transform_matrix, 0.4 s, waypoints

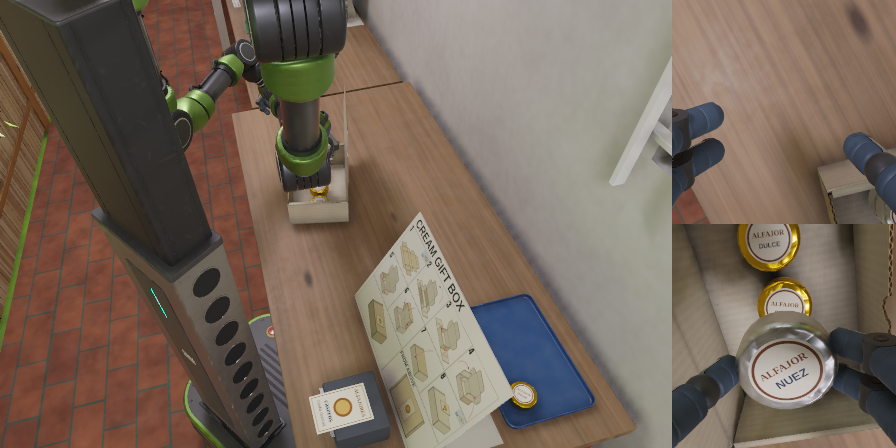R 411 94 138, 4 3 -100, -58 81 0, 49, tips 0 -32 145, 12 33 147, -12 33 147. L 484 302 164, 31 18 -93, 38 -92 -6, 69, tips 0 44 145, 12 -43 147, -12 -42 147. Base. Camera -351 -675 1052, 49 46 -74, 65 -76 -4
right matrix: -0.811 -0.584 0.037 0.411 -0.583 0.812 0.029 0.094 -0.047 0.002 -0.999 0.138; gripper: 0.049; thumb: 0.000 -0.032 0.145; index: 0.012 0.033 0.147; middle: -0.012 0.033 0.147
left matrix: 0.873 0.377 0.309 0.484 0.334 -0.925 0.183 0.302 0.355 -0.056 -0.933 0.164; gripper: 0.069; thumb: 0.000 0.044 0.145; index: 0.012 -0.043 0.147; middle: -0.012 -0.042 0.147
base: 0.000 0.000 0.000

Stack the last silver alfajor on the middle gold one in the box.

right matrix: -0.811 -0.583 0.047 0.411 -0.582 0.812 0.036 0.093 -0.059 0.002 -0.998 0.071; gripper: 0.034; thumb: 0.000 -0.023 0.143; index: 0.012 0.024 0.146; middle: -0.012 0.023 0.146
left matrix: 0.873 0.377 0.308 0.484 0.334 -0.925 0.183 0.302 0.354 -0.057 -0.933 0.164; gripper: 0.070; index: 0.012 -0.044 0.147; middle: -0.012 -0.044 0.147
